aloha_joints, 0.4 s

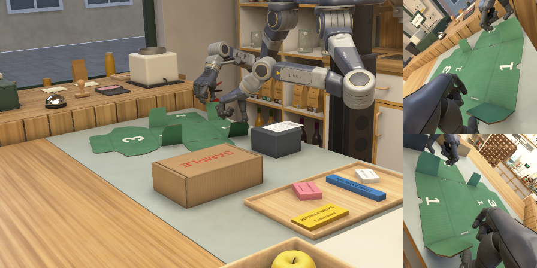R joints 75 37 -86 114 53 -70 -17, 428 -144 864, 8 7 -99, 70 71 10, 29, tips 14 17 107, 16 78 107, 6 43 74, -10 40 66, -22 39 60. L joints 74 55 -98 115 58 -55 -4, 426 142 863, 8 -7 -99, -70 70 -10, 30, tips 14 -16 107, 16 -78 108, 6 -44 75, -10 -40 66, -21 -39 59. Torso joints 553. Base. Camera 956 1789 1338, -24 -93 -28, -96 26 -5
[1.288, 0.967, -1.714, 2.008, 1.015, -0.959, -0.078, 0.31, 0.014, -0.016, 0.107, 0.016, -0.078, 0.108, 0.006, -0.044, 0.075, -0.010, -0.040, 0.066, -0.021, -0.039, 0.059, 1.301, 0.651, -1.503, 1.997, 0.922, -1.226, -0.303, 0.30, 0.014, 0.017, 0.107, 0.016, 0.078, 0.107, 0.006, 0.043, 0.074, -0.010, 0.040, 0.066, -0.022, 0.039, 0.060, 0.553, 0.000, 0.000, 0.000]

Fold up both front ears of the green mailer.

[1.048, 0.872, -1.699, 2.001, 0.760, -1.008, 0.177, 0.30, 0.020, -0.017, 0.106, 0.016, -0.078, 0.108, 0.006, -0.044, 0.075, -0.010, -0.040, 0.066, -0.021, -0.039, 0.059, 1.071, 0.587, -1.515, 1.998, 0.701, -1.202, -0.088, 0.30, 0.019, 0.016, 0.106, 0.016, 0.078, 0.107, 0.006, 0.043, 0.075, -0.010, 0.039, 0.066, -0.021, 0.039, 0.059, 0.552, 0.000, 0.000, 0.000]
